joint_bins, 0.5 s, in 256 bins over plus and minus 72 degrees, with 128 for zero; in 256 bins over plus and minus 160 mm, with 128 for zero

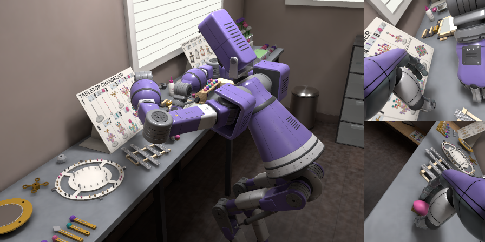R joints 127 14 -95 109 88 -48 1, 385 150 21, 0 0 -100, -8 100 0, 37, tips 15 21 124, 24 73 125, 7 73 125, -10 40 66. L joints 142 77 -87 121 102 -67 0, 471 227 153, 0 0 -100, -71 71 0, 54, tips 14 -12 125, 23 -81 126, 7 -81 125, -10 -40 66. Torso joints 256. Base. Camera -527 1295 827, 54 -71 -45, -80 -59 -3

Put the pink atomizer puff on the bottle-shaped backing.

128 128 128 128 128 128 128 60 128 132 128 128 121 128 128 121 128 128 128 128 128 128 128 128 128 128 128 142 128 128 128 128 128 128 128 128 128 128 128 128 128 128 128 128
